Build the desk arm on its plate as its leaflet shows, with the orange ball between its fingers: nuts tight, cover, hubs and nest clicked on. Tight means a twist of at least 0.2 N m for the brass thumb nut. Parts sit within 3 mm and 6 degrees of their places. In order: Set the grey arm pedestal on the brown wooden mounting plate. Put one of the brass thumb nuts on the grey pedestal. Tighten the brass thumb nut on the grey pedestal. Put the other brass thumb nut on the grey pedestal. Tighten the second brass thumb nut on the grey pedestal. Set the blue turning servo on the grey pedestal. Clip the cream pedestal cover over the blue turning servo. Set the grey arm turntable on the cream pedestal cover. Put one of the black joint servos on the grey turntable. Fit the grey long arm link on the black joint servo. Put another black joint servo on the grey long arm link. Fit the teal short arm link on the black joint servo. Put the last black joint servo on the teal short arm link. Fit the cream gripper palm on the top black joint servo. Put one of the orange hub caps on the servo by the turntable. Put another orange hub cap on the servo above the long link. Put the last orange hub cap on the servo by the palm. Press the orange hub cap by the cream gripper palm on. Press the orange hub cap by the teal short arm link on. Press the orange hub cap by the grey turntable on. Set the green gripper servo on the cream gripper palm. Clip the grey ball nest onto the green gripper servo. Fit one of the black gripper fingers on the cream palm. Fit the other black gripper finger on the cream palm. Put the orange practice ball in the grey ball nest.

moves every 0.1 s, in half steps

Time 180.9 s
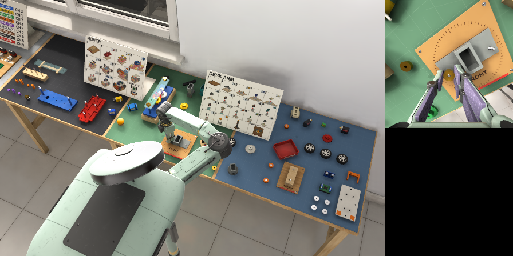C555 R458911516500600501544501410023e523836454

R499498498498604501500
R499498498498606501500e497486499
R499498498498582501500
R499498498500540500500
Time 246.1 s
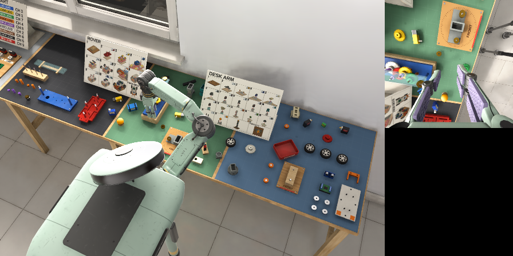C555 R438868529500600500478500402036e505821468

R447484529501490502500
R472492516
hold
R500498500502500499500
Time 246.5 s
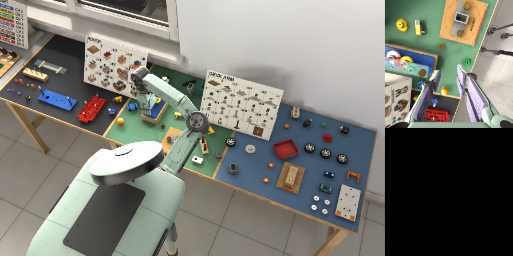C555 R433867532500600500482500402036e499821473

hold
R500500500
B500506500
B500515500
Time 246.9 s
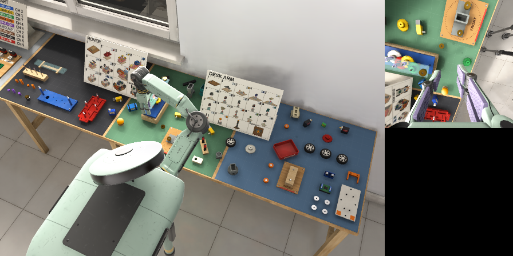C555 R432866533500600500482500402036e498820473

B500524501
B499528501
B499526501
B500518500
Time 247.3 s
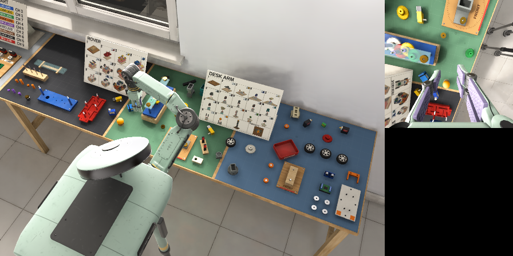C555 R420866537500600500482500402036e488820478

B500508500
hold
hold
hold
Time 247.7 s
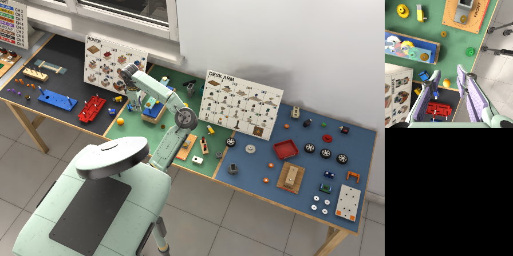C555 R420866537500600500482500402036e486820478

hold
hold
hold
R478508514500496500500
R451516527500490500500
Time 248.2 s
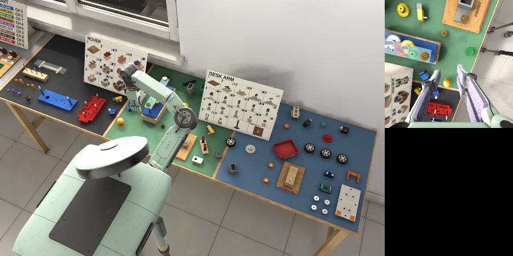C555 R418867539500600500483500401036e485821480

R428522541500486500500
R418526548500486500500
R412528548500484500500
R411528551502484499500
